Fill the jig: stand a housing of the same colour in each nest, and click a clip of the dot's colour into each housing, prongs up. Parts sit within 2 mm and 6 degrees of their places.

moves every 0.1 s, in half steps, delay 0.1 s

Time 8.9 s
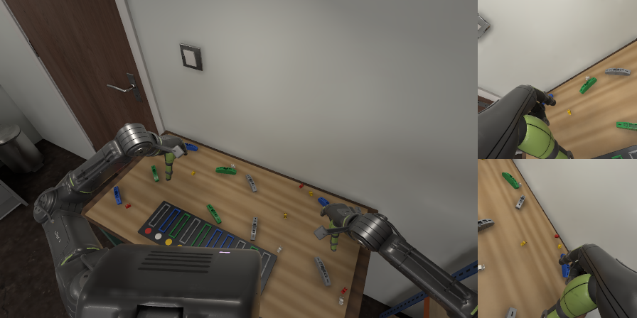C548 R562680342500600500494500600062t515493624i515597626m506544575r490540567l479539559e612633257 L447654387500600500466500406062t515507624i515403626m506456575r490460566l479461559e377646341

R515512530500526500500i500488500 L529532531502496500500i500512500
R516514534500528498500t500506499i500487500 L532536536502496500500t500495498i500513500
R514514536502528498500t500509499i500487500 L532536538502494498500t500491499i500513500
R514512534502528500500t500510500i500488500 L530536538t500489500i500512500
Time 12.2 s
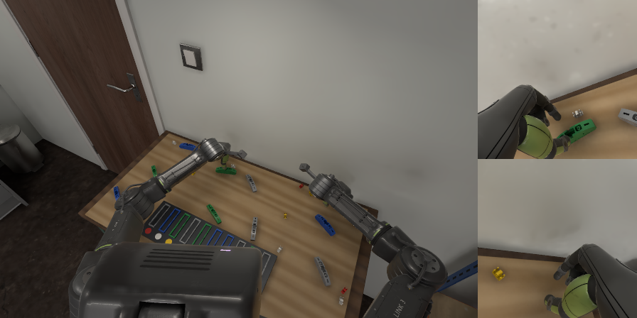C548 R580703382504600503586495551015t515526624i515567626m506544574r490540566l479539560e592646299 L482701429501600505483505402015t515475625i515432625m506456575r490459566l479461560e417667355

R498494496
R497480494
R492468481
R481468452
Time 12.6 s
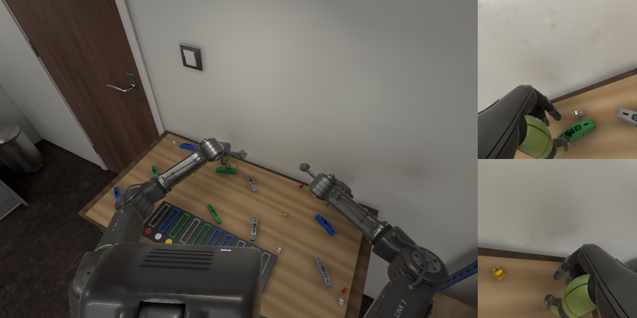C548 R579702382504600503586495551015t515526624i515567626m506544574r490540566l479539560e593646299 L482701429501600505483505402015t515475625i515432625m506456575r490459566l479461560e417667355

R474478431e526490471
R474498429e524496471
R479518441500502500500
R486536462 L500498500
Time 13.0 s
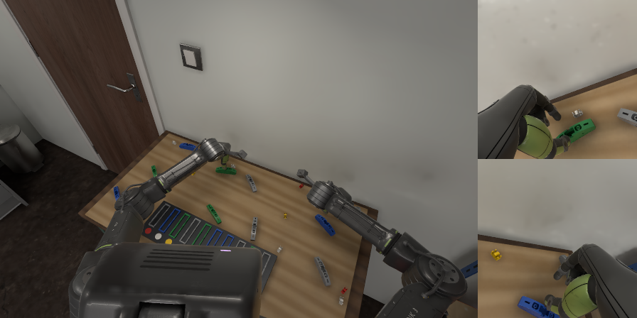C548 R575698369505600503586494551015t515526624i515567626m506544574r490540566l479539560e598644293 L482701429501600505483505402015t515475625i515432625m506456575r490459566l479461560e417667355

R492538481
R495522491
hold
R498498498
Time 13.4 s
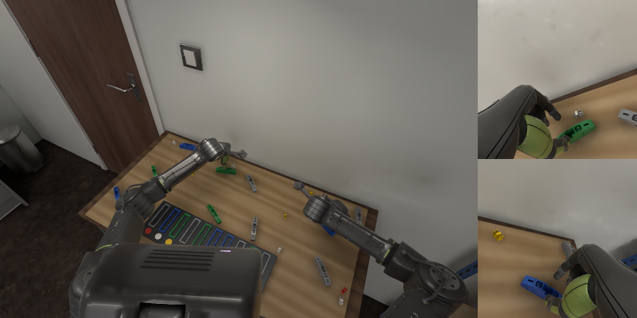C548 R573705364505600503586494550015t515526624i515567626m506544574r490540566l479539560e598647291 L482701429501600505483505402015t515475625i515432625m506456575r490459566l479461560e417667355

hold
R500502498 L498504498
R502512498 L496518498
R502522498 L494532497e496508496
R500526498 L496536498e496506496
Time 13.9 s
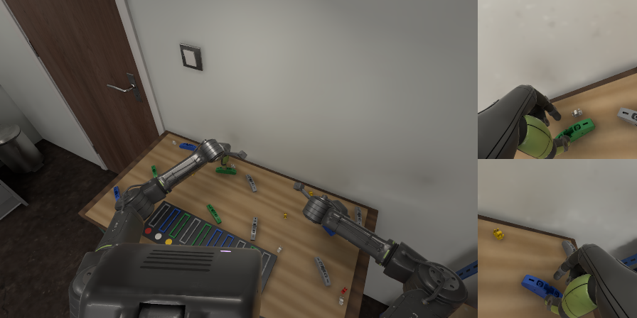C548 R573706364505600503586495550015t515526624i515567626m506544574r490540566l479539560e598648291 L482703429501600505483505402015t515475625i515432625m506456575r490459566l479461560e417668354

R500524498t500506500i500494500 L498534498t500494500i500505500e503512494
R498516498 L498524498
R498508498t500506500i500494500 L498514498t500494500i500505500
R500502498t500504500i501494500 Lt500495500i500505500
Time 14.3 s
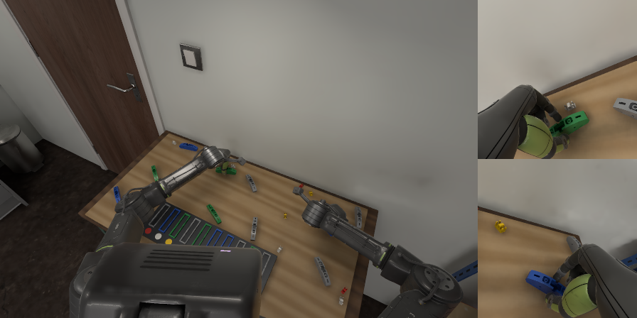C548 R573711364505600503586495550009t515530624i515563626m506544574r490540566l479539560e598651291 L481710429501600505483505401009t515470625i515436625m506457574r490459566l479461560e416670353

Rt500504500i501494500 Lt500495500i500505500
Rt500501499i500497499 Lt500495500i501505500
R500492498t501508497i501491496m500500498r500500498l500500499 L500490498t501495498i501505498m500500499l500500499
R500472498t502515495i503486494m500500497r500500497l501500497 L500470498t501489496i502511496m500500497r500500497l500500497
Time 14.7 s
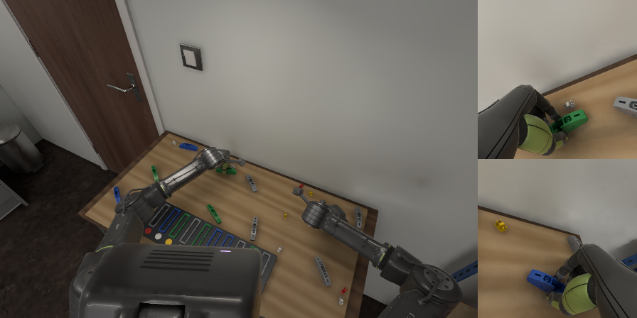C548 R573712364505600503586495550005t515532625i516560626m506544574r490540566l479539560e598651291 L481711429501600505483505402004t515467625i515439626m506457574r490459566l479461560e416670353

R496448498500496500500t502518494i503484494m500500497r500500497 L498448496502502500500t502483493i503517493
R485436494500486500500m500500497r500500497l501501497e508464499 L493434487500512500500m500500497r500500497l501500497
R471438491500476500500m500500497r500500497 L488436479500522500500t502483494m500500497r500500497l501499498
R457456487500468500500t502516495m500500497r500500497l500500498 L479452469500528500500m500500497l501499498
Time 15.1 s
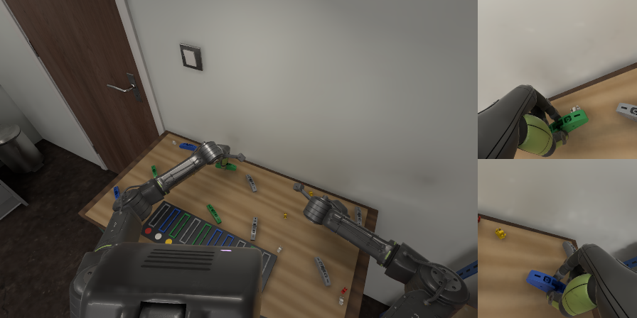C548 R572703364504600503584495554003t515533624i517558625m506544571r490540563l479540556e599646290 L481702428501600505480505402002t515466624i516440625m506456571r490459563l479461557e414667354

R447476486500464500500m500500497r500500497l500500498 L476472461500532500500m500500497r500500497l500500498
R443488485500462500500 L475488457500532500500m500500497l500500498
R442494483500462500500m500500497r500501497l500501498 L475496455498532500500m500500497r500499497l500500498
R440498483500462500500 L475498455498534500500
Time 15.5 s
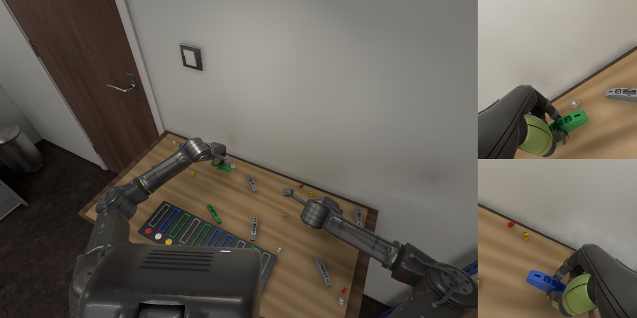C548 R561697361504600504567495574003t515533624i516558625m506544567r490540559l479540554e601643289 L476695420502600506458506409002t515466624i516440625m507456568r490460560l479460554e403665352

R440500483500464500500m500500497l500501498 L475498455498534500500m500500497r500499498l500499498
R440500483500464500500e497496506 L473498455498534500500
R440498483500462500500m500501498r500501499 L473498455500534500500m500499498r500499498
R440496483500462500500 L475498457500532500500
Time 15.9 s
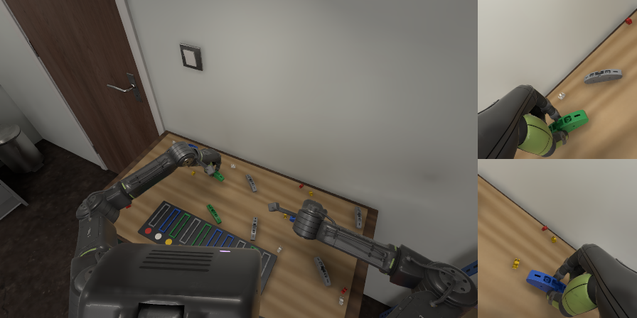C548 R548697357503600505544495590003t515533624i516559625m507544564r490541557l478541552e600643289 L470695411503600504436505423003t515466624i516440625m507456564r490459557l478459552e392664347

R440498483500462502500 L475498455498532500500
R442498483500462502500t503516495r499501499 L475496455498534500500
R442498481500462500500 L475498457500534500500
R442498481500462500500e492494513 L475498455500532500500
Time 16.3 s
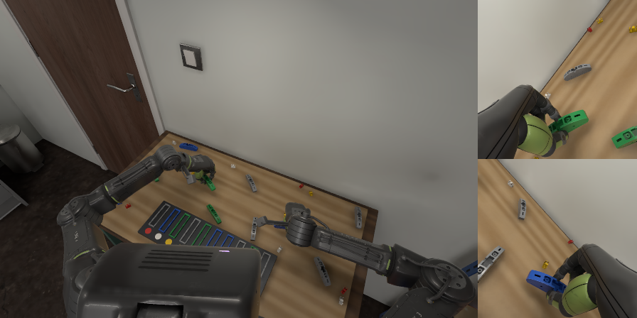C548 R535697354501600505516495599003t515533624i516559625m507545563r490542556l478541551e599643291 L465695401504600503419505442003t515466624i516440625m507455563r490458556l478459551e383661341

R442498483500462502500 L475498455498532500500
R442498483502464502500 L475496455498534500500
R442498483502464500500 L475498457500534500500
R442498483500462500500 L475498455500534500500
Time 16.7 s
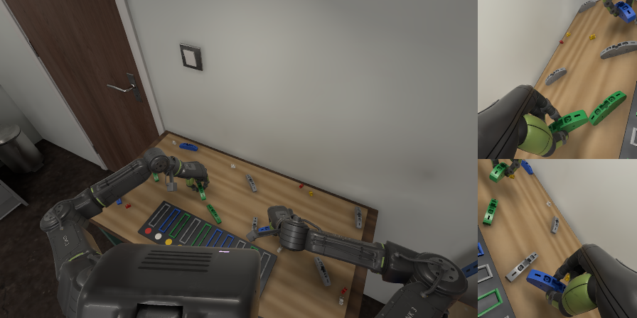C548 R521697351499600505487495599003t516533624i516559625m507545563r490542556l478541551e597643294 L459695392505600502407505464003t515466624i516440625m507455563r490458556l478459551e376658336

R442498483500462500500 L475498455498534500500
R442498483500462500500 L475498455498534500500
R442498483500464502500e479490524 L475498455500532500500e482482486
R444498483500464502500 L475496455500532502500e483478488
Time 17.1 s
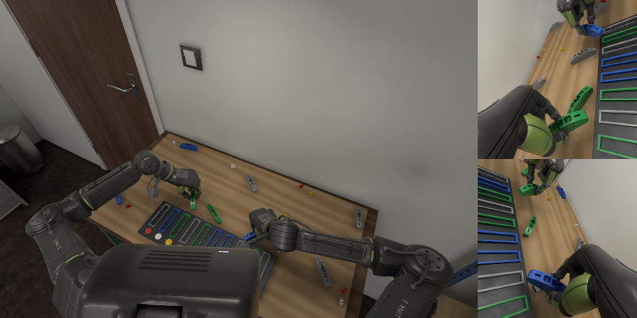C548 R508697347499600505459495591003t516533624i516559625m507545563r490542556l478541551e593643299 L453695383505600501401506489003t515466624i516440625m507455563r490458556l478459551e371656332

R442498481500462500500 L475496457500534502500e485488486
R442498483502462500500 L477496457498534500500e487492486
R444498483502464502500 L477498455498534500500
R446496484500462502500 L477498459500532500500
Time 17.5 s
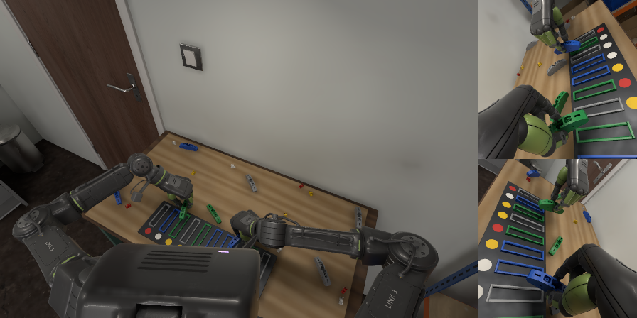C548 R495697344497600504435495576003t516533624i516559625m507545563r490542556l478541551e587641306 L447695373505600500401505514003t515466624i516440625m507455563r490458556l478459551e367652329

R453500487500464500500 L480500463500532500500
R463508488500470500500 L485510470498528502500
R475520491500476500500 L490520479498522502500t503483494m500500499r499499500
R487530494500484502500 L494530485500514500500
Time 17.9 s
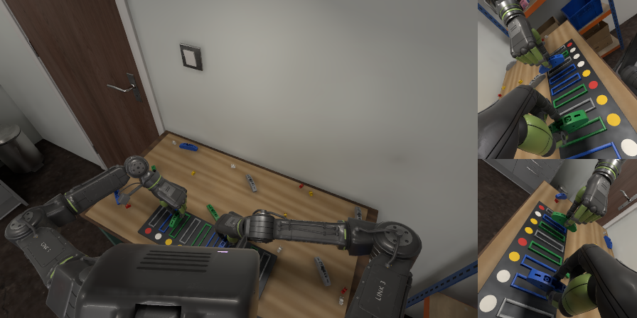C548 R484698341496600503417495556003t516533624i516559625m507545563r490542556l478541551e581639311 L443696365505600499407505537003t515466624i516440625m507455563r490458556l478459551e366651327

R494532495500492502500 L497530492500506500500
R498518496 L500516496
hold
hold
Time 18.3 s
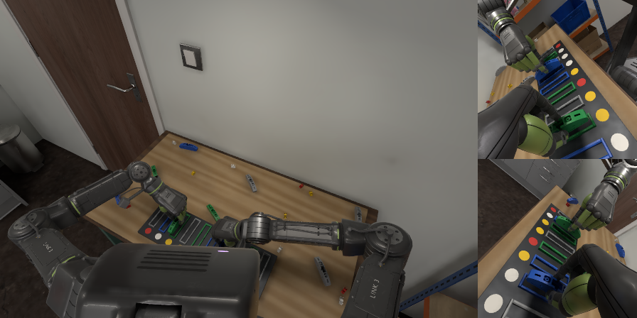C548 R482704341495600502413495549003t516533624i516559625m507545563r490542556l478541551e579642312 L442702364505600498410505543003t516466624i516440625m507455562r490457556l478459551e366653327

L500498498
hold
hold
R502498498 L502498496
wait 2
R504506500500500498500 L504510500502502498500
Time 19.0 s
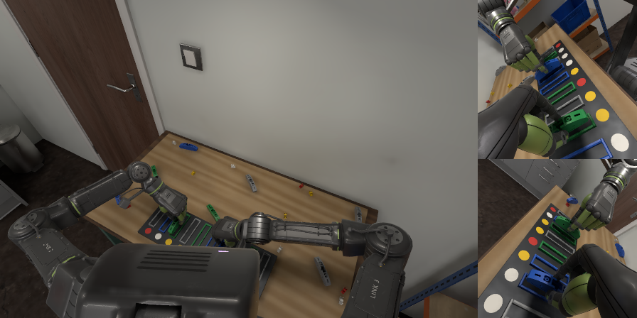C548 R482704341495600502413495549003t516533624i516559625m507545563r490542556l478541551e579642312 L442702364504600498410505543003t516466624i516440625m507455562r490457556l478459551e366653327

R504514500500498496500 L506520503504502498500
R502516500500498496500 L504520500502502498500
R502514498 L502514500
R502510496 L502510498
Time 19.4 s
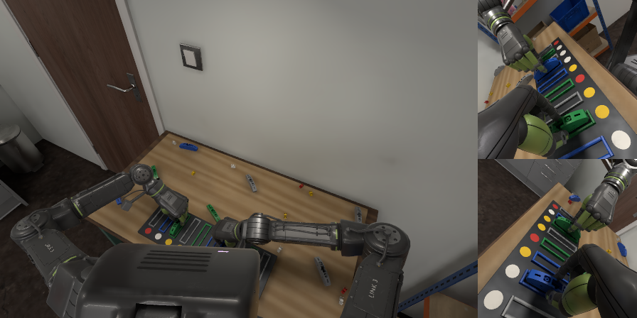C548 R483706341497600502413497548003t516533624i516559625m507545563r490542556l478541551e579643312 L443706364505600499411505544003t516466624i516440625m507455562r490457556l478459551e367654327

R502508496 L502508498502500500500
R500506498 L500506498
R500504498
L500500498
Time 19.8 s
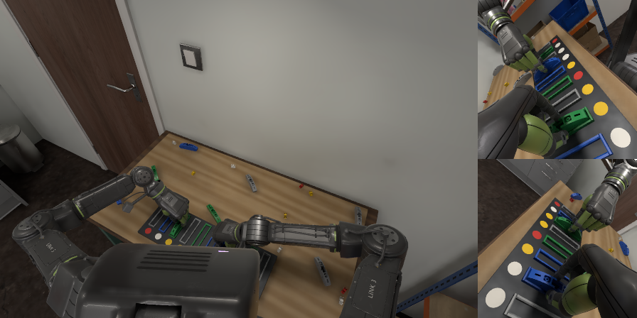C548 R483709341498600502413497548003t516533624i516559625m507545563r490542556l478541551e578645312 L443708365506600500411505545003t516466624i516440625m507455562r490457556l478459551e367655327

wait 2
Rt502512496i501488496r500501500 Lt502488496i501513496
Rt501504499i501496499r500501500 Lt501496499i501504499
Rt500499500i500501500r500499500 Lt500501500i500499500
Rt500497500i500503500r500499500 Lt500503500i500497500
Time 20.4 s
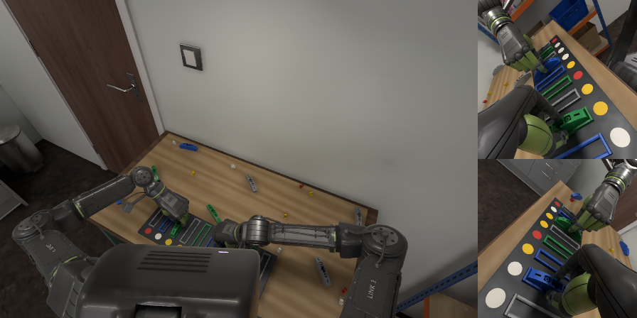C548 R483709341498600502413497548004t516533624i516559625m507545563r490543556l478541551e578645312 L443708365506600500411505545003t516466624i516439625m507455562r490457556l478459551e367655327

Rt500495500i499505500 Lt500506500i500496500
Rt500493500i499508500m500498503r500500503l500499501 Lt500508500i500494499m500501505r500501502l500501502
Rt500494500i499509500m500499503r500499504l501498505 Lt500508501m500501506r500502506l501502505
Rt500498500i500504500m500499507r500499507l501498505 Lt499504500i499498500m500500506r500501505l500501504
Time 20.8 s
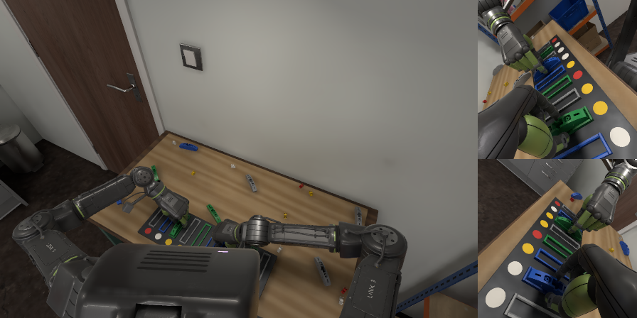C548 R483709341498600502413497548012t515528624i516564625m507544564r490542557l478541552e578645312 L443708365506600500411505545011t516471624i516435625m507456563r490457557l478459552e367655327

Rm500500506l500499502 Lt500501500m500500506
R502496498i500499500m500500506r500500504l500500502 L500496496t500499500m500500506r500500502l500500502
Rm500500504 Lm500500502r500500502
R500494498r500500502l501499502 L502494498m499500502r500500502
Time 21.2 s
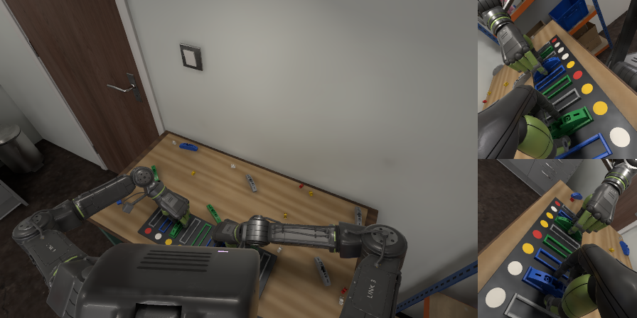C548 R483709341498600502413497548016t515525624i516569626m507543571r490541564l478539556e579645312 L443708365506600500411505545015t515475624i515432625m507456572r490459562l478460556e367655327

R500492498m500500502l501500502 L502490498r500500502l501500502
R500478498 L502478498
R504462496l500500501 L498464500500498500500m500500501
R521452492500494500500l500500501 L483452506500490500500r500501501l500500501
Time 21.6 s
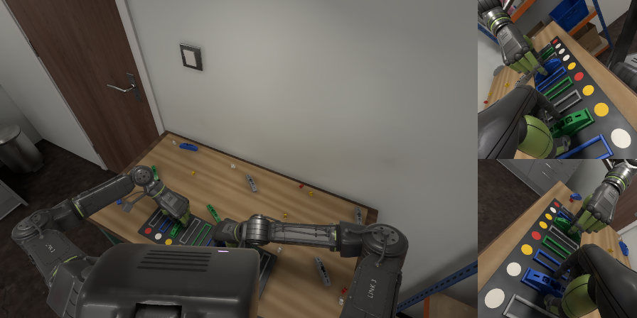C548 R483707341498600502413497548015t515525624i515569625m507543574r490541566l479539559e579644312 L443706365506600500411505545015t515474624i515432625m506457574r490459565l479461559e367654327

R544450489500486500500 L464450514500482500500
R571462482500478500500e555450458 L443462526500474500500r500501501
R589478476500476500500e567464439 L427478536498470500500e484474480
R601490475500476502500 L417488541498468502500e477454471
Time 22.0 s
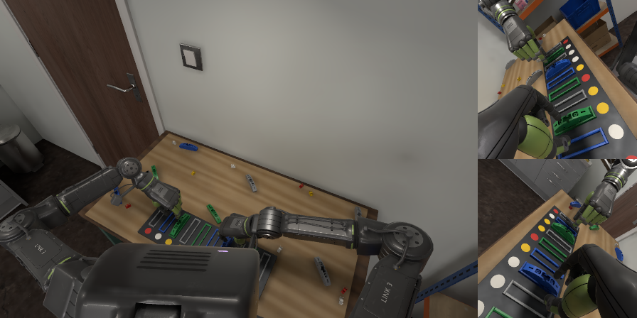C548 R492698339498600502408497540015t515525624i515569625m507543574r490541566l479539559e587634306 L435697368506600501406505533015t515474624i515432625m506457574r490460566l478461560e362647323

R607496476500474500500 L411496542500468502500
R610500474500474500500 L408496544502468500500
R610502472500474500500 L409500542500470500500
R610502472498474500500 L408498544500468502500
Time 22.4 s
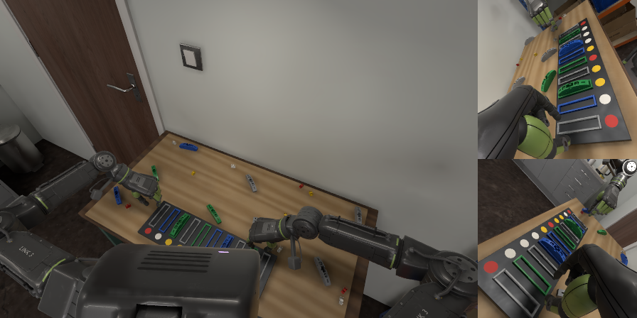C548 R514696334496600502402496522015t515525624i515569625m507543574r490541566l479539559e602634288 L415696378506600501401506509015t515474624i515432625m506457574r490460566l478461560e358637317

R610502472498474498500e530506431 L408498544500468502500
R610502472498474498500 L408498544500468502500
R608502472498474498500 L411496542500468500500
R604502474498474500500 L417496541500470500500
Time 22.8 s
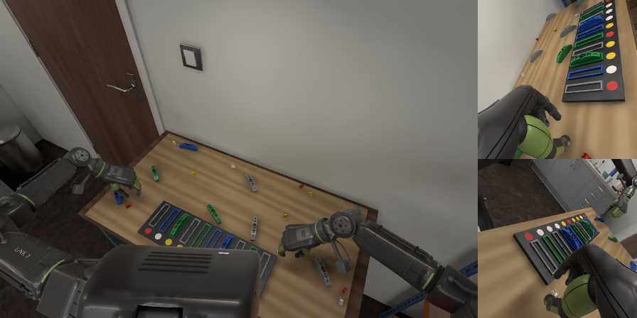C548 R538696328495600501400495502015t515525624i515569625m507543574r490541566l479539559e609637272 L395696388505600501401505485015t515474624i515432625m506457574r490460566l478461560e357635315

R593504477498474500500 L425498536500470502500
R577512481498478498500e504502480 L440508529500472502500
R556524484498482498500e500500496 L455520521500478502500
R535536490498488498500 L473532511500486502500
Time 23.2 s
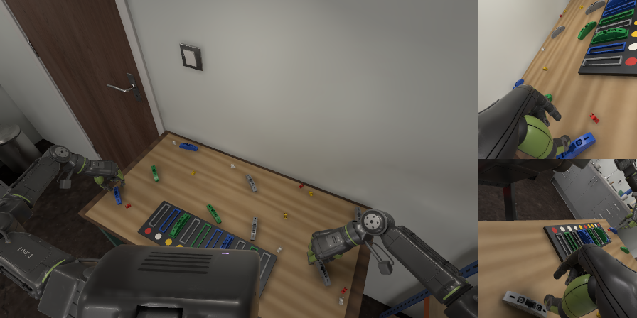C548 R557697324494600500401494484015t515525624i515569625m507543574r490541566l479539559e611638263 L378697397506600502407506463015t515474624i515432625m506457574r490460566l478461560e358638317

R519540494498492498500 L487538505502492502500
R509526495 L496524502
R504508496500500500500
hold
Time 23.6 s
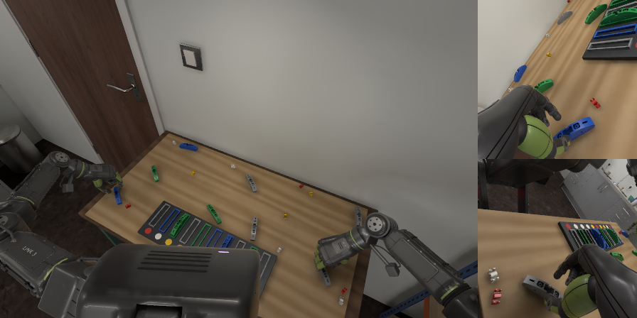C548 R562704323495600499403495478015t515525624i515569625m507543574r490541566l479539559e611639264 L374704399505600502410505456015t515474624i515432625m506457574r490460566l478461560e359641318

R500498498
hold
hold
L502496498
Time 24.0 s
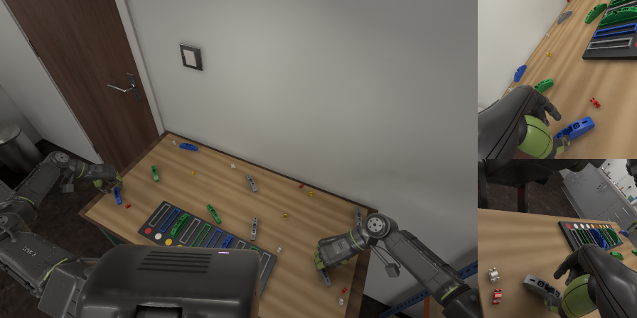C548 R562704323495600499403495478015t515525624i515569625m507543574r490541566l479539559e611640264 L374704399504600503410505456015t515474624i515432625m506457574r490460566l478461560e359641318

hold
hold
R498510498 L502508496
R496522498500498500500 L500522496
R498528496 L500528498
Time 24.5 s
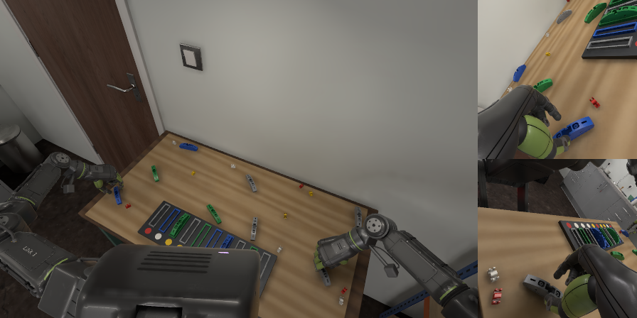C548 R562706323495600499403495478015t515525624i515569625m507543574r490541566l479539559e611640264 L374705399504600503410505456015t515474624i515432625m506457574r490460566l478461560e359641318

R500526498t500504500i500495500 L500526500t500495500i500505500
R500518498 L500520498500500500500
R500512498t500504500i500495500 L500512496t500495500i500505500
Rt499503500i500495500 Lt499496500i500505500
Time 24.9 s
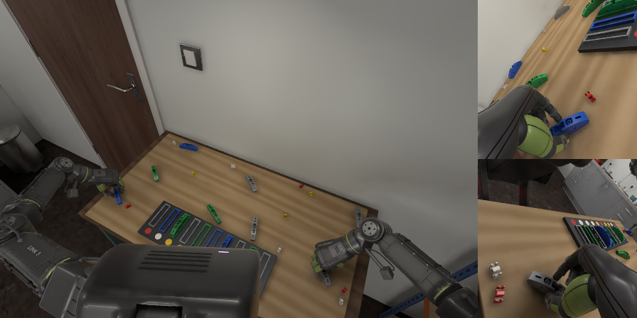C548 R561711323495600498403495477010t516529624i515564626m507543574r490541566l479539559e610642265 L374711399505600502410505456008t515470624i515436625m506457574r490460566l478461560e360644319

Rt499503500i500495500 Lt500496500i501505500
Rt500503500i501494500 Lt500496500i501505500
R502494498t500504500i501494500 L502494498t500496499i500504499
R502476498t501503499i501496498 L502474498t501490496i501510496m500500498r500500498l501500498
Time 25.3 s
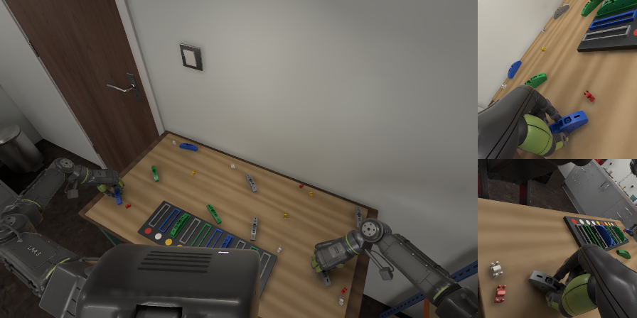C548 R561712323495600498403495477005t515531624i516560626m507543574r490541566l479539559e610643266 L374711399505600502410505456005t515468625i516440626m506457574r490460566l478461560e360644319

R498456498502502500500t501510497i501490496m500500497r500500498l500500498 L504452496500502500500t502484494i503516494m500500497r500500497
R486442496502508500500t502516494i503485493r500500497l501500497 L519436488500510500500t502483494i503516494m500500497r500500497l501500497
R470438499500516500500t502517494i503484494m500500497e506472487 L539434478500520500500m500500497r500500497
R452452500500524500500m500500497r500500497l501501497 L560448469500530500500i502516494m500500497r500500497l501500498
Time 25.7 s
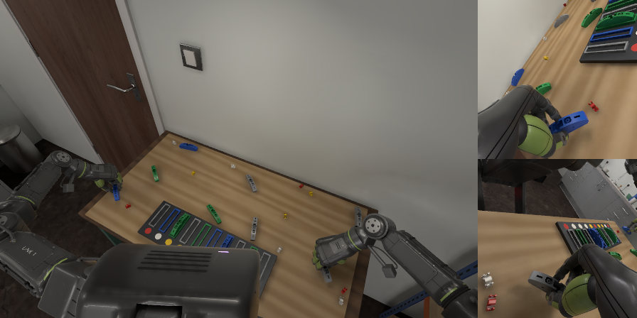C548 R559702323495600500402495481003t515532624i517558625m507543572r490541564l479539557e611640263 L377701397505600502408505461003t515466624i517441625m506456571r490460563l479461557e359640318

R437470501500528502500m500500497r500500497 L577470461500534500500m500500497r500500497l501500498
R429486502500530502500m500500497l500500498 L588486456498536500500m500500497r500500497l500500498
R425494501502530500500m500500497r500500497l500500498 L592494452498536500500
R425498501502530500500 L594498452500536500500m500500497r500499497l500500498
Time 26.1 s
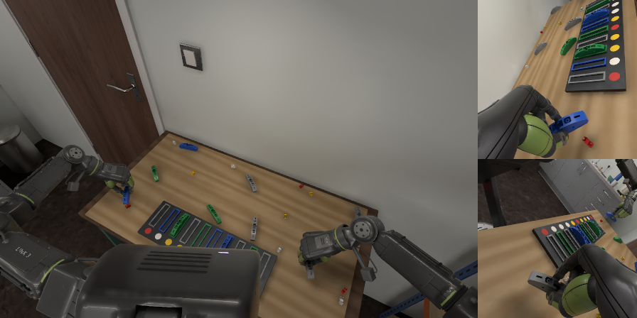C548 R545697323495600500400495503003t515533624i517558625m507544568r490540561l479540554e611637263 L394696389504600501401504486003t515466624i516441625m506456568r490460560l479461554e357636316

R425498501502530502500m500500497r500501497l500501498e495488526 L594498452500536500500
R423498501502530502500e490486537 L594498452498536498500m500500497l500499498
R425498501500530502500m500500497r500501498l500501498 L592498452498536498500
R428496500500530502500 L588498456500536500500m500499498r500499499l500499499
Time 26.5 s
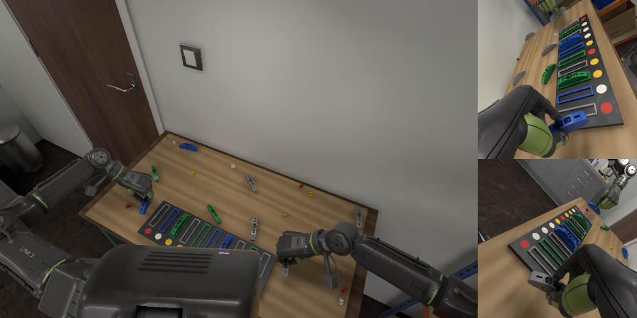C548 R528697324496600502403496525003t515533624i517558625m507544565r490541557l478541552e610635270 L414696378504600499401504514003t515466624i516441625m506456564r490459557l478460552e358639318

R436498499500530502500 L579500459500534500500e521534531
R448506498500528502500m500501499r499501499l500501500 L564506467500530500500
R462518498502522500500 L547516475500526500500t503484495r499498499l500499499
R478528499502514500500 L528528483498516498500
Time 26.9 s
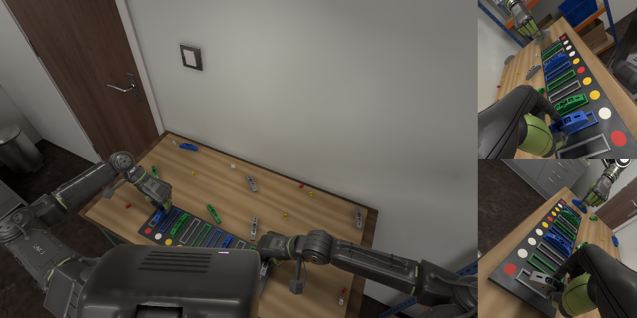C548 R515698325496600503411496545003t515533624i517558625m507544563r490542556l478542551e606635280 L430697371503600499407503538003t515466624i516441625m506455563r490458556l478459552e363647324

R490532499500508502500 L515532490498508498500
R498522498 L507520495
hold
L500498498
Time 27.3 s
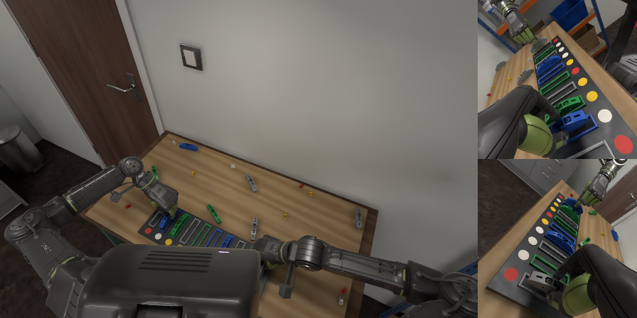C548 R513704325496600503413495549003t515533624i517558625m507545563r489542556l478542551e604640283 L433703369504600498410504543003t516466624i516441625m506455563r490457556l478458551e365651326

Rt503515495r500501499
R500498498
hold
R500504496502502498500 L500502498502502500500
R500512496504508498500 L498508498504502496500
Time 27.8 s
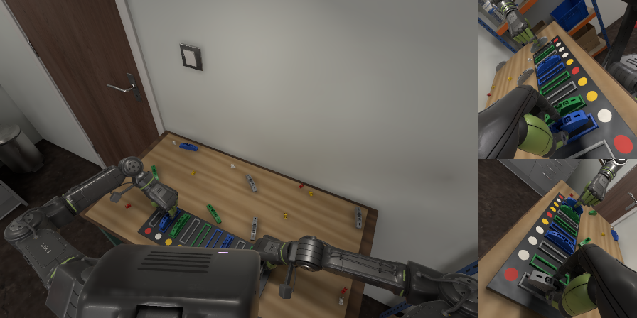C548 R513704325496600503413495549003t516533624i517558625m507545563r490543556l478542551e604640283 L433703369504600498410504543003t516466624i516441625m506455563r490457556l478458551e365651326

R500516496504508498500 L498512498503502494500
R502516496 L498512498
R502512498 L500512498
R502510498 L500510498
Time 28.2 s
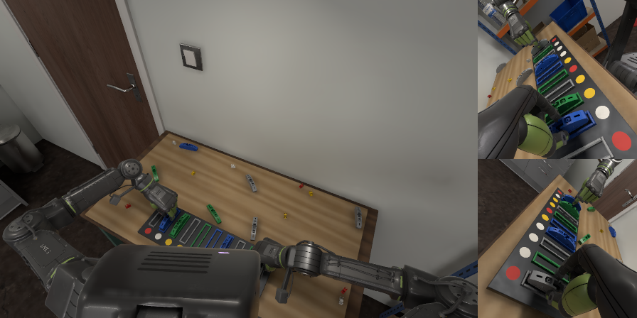C548 R513707325497600506415495553003t516533624i517558625m507545563r490543556l478542551e604644282 L433706369506600499411506545003t516466624i516441625m506455563r490457556l478458551e365652325

R500508496 L502508498
R500506496 L502504498
hold
hold
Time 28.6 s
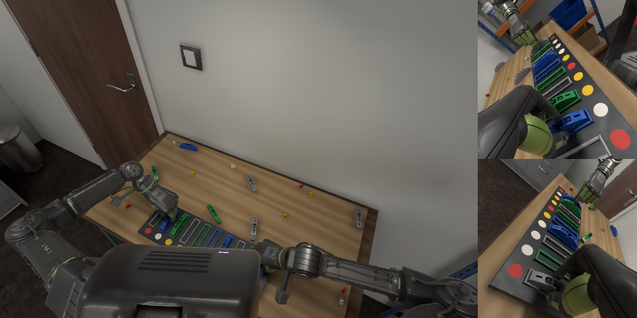C548 R513709325497600506415495553003t516533624i517558625m507545563r490543556l478542551e604645282 L433708370506600499411506544003t516466624i516441625m506455563r490457556l478458551e365653325

hold
Rt503512497i501487496 Lt501488496i501512496
Rt501504499i500496499 Lt500496499i500504499
Rt500499500i500501500 Lt500501500i500499500
Rt500497500i500503500 Lt500503500i500497500
Rt500495500i500505500 Lt500505500i500495500
Rt500493500i499508499m500499505r500498504l501498503 Lt500507500i500493500m500502503r500502504l501502504
